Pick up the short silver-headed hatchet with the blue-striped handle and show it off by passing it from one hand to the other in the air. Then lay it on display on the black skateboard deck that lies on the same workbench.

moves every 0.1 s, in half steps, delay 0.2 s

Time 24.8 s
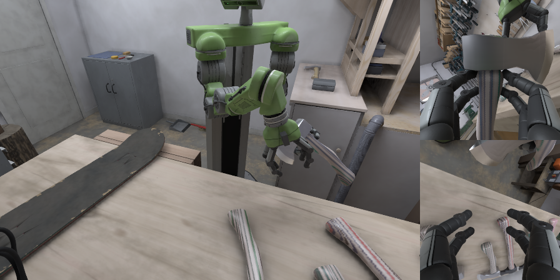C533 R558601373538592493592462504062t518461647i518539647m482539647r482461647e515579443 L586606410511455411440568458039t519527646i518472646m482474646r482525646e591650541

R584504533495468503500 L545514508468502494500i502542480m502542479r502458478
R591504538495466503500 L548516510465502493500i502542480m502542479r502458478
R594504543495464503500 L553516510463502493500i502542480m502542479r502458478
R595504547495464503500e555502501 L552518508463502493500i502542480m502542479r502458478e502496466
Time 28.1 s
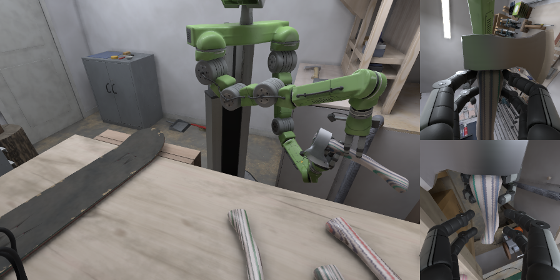C533 R627613407527595512553475581053t518465647i518534646m482534646r482466646e555575450 L614617415499409459447536423039t519527646i518472646m482473646r482525646e597647512

R504526507 Li502542480m502542479r502458478
R501518506 Li502542479m502542479r502458478
R500510504 Li502542479m502542479r502458478
R499504503 Li502542479m502542479r502458478
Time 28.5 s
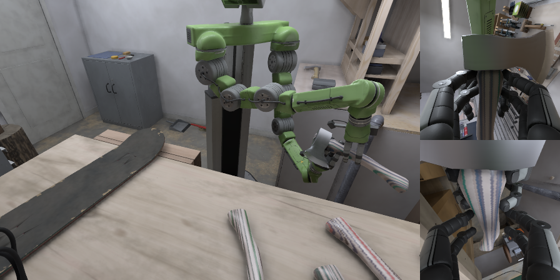C533 R629620409527595512553474581054t518465647i518535647m482535647r482465647e556580451 L614617415499409459447536423039t519527646i518472646m482473646r482525646e597647512

R497500502 Li502542480m502542479r502458478
Li502542480m502542479r502458478
Rt500503500i500498500m500498500r500502500 Li502542479m502542479r502458478
Rt500505500i500495500m500495500r500505500 Li502542479m502542479r502458478
Rt500505500i500495500m500495500r500505500 Li502542479m502542479r502458478
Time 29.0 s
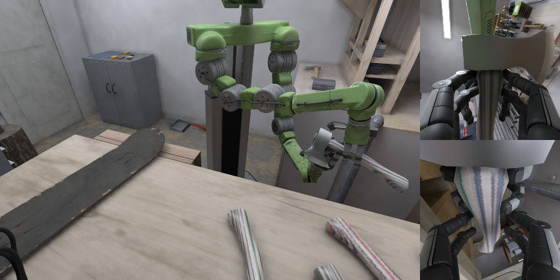C533 R629621409527595512553475581054t518465647i518535647m482535647r482465647e556581451 L614617415499409459447536423039t519527646i518472646m482473646r482525646e597647512

Rt500505500i500495500m500495500r500505500 Li502542479m502542479r502458478
Rt500506500i500495500m500495500r500505500 Li502542479m502542479r502458478
Rt500506500i500495500m500495500r500505500 Li502542479m502542479r502458478
Rt500506500i500495500m500495500r500505500 Li502542479m502542479r502458478
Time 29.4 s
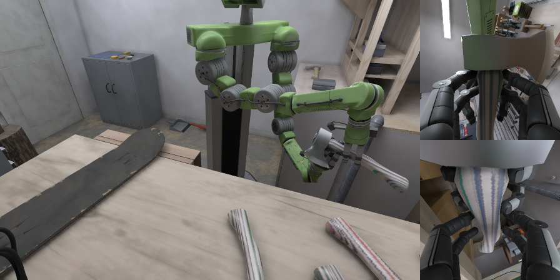C533 R629621409527595512553475581045t518470647i518531647m482531647r482469647e556581451 L614617415499409459447536423039t519527646i518472646m482473646r482525646e597647512

Rt500500499i500495500m500499500r500505500 Li502542479m502542479r502458478
Ri500495500r500505500 Li502542479m502542479r502458478
Ri500495500r500501500 Li502542479m502542479r502458478
Rt500513497i500486495m500483495r500515495 Li502542479m502542479r502458478
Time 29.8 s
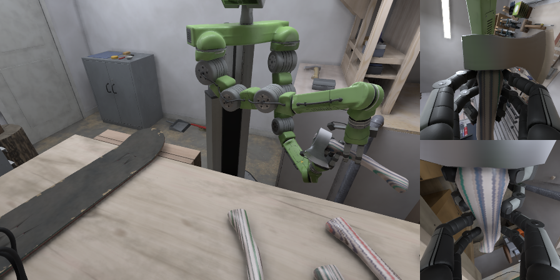C533 R629621408527595512553475581035t518474647i518525647m482528647r482475647e556581451 L614617415499409459447536423039t519527646i518472646m482473646r482525646e597647512

Rt500525491i500470486m500467486r500531486 Li502542479m502542479r502458478
Rt500534485i500458476m500456476r500544475 Li502542479m502542479r502458478
Rt500532485m500456477 Li502542479m502542479r502458478
Ri500460477 Li502543479m502542479r502458478
Rt500530486r500542477 Li502543479m502542479r502458478
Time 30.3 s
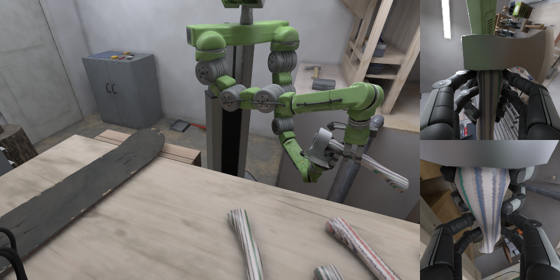C533 R629621409528595512553475581028t518477646i518521646m482525646r482478646e556581451 L614617415499409459447535423039t519527646i518471646m482473646r482525646e597647512

Li502542479m502542479r502458478
Li502542479m502542479r502458478
Li502543479m502542479r502458478
R496494505 Li502543479m502542479r502458478
Li502543479m502542479r502458478
Li502543479m502542479r502458478
Li502543479m502542479r502458478
Li502543479m502542479r502458478
Li502543479m502542479r502458478
L497500502t499482494i501526491m501525491r501475490
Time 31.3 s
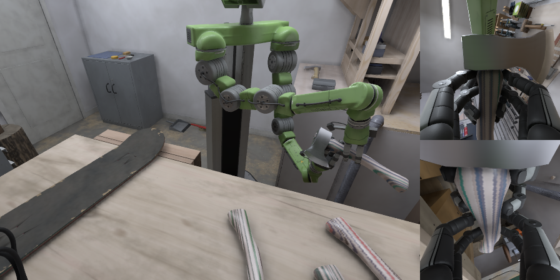C533 R629621409528595512552474581028t519477646i518520646m482525646r482478646e556582451 L614617415499409459447535423039t519527646i518471646m482473646r482525646e597647512

Lt500498500i500503500m500503500r500497500
Lt500501500i500499500m500499500r500501500
Lt500502500r500501500
Lt500502500i500499500m500499500r500502500
Lt500502500i500499500m500499500r500502500
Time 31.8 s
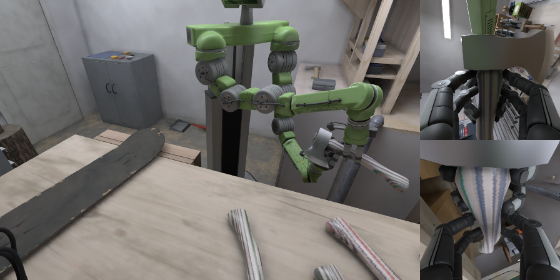C533 R629621409528595512552474581028t519477646i518521646m482525646r482478646e556582451 L614618416499409459447535423043t519529646i518469646m482471646r482526646e597647512

Lt500505500i500495500m500495500r500508500
L498498501t500504500m500495500r500507500
Li500497500
Li500500501
